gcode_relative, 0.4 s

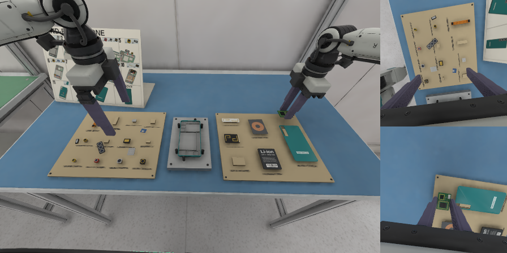R 586 -354 46, 1 1 -100, -100 -2 -1, 35. L 465 228 137, 0 0 -100, 100 1 0, 128. Base. Head 2 50. Camera 147 3 459, 65 2 -76, 3 -100 0

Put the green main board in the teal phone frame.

T1 G91 G1 X-19.1 Y86.2 Z7.0 A0.0 B0.0 C0.0 S30.3
